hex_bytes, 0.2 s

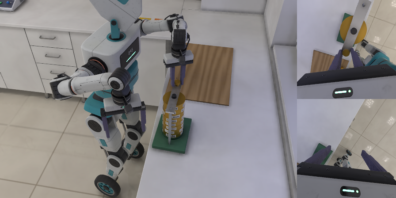R -113 912 806, 0 100 0, -98 0 -21, 128. L 114 975 1165, 0 100 0, -97 0 -25, 35. Base. Camera 1265, -2 68 73, 100 3 0

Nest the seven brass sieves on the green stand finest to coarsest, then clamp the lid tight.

8008008008008008000007F98077FF7FF800670AA3800800800
